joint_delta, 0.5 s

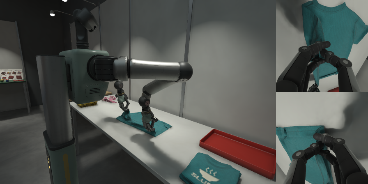R joints 91 42 -124 127 -59 -36 -11, 432 -193 62, 32 0 -95, -95 0 -32, 0, tips 0 -4 142, 23 -11 141, 0 11 149, -23 -8 142. L joints 100 27 -118 128 -68 -25 7, 439 117 127, 30 0 -95, 95 -2 30, 0, tips 0 4 142, 23 10 141, 0 -10 150, -23 7 141. Torso joints 788. Base. Camera -240 -783 533, 66 72 -22, 74 -67 1

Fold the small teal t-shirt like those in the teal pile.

R480498475493556411468500t500515491i500500500m500480492r500500500 L448494480428543395432500t500485491i500499500m500522490r500500499 B500500500
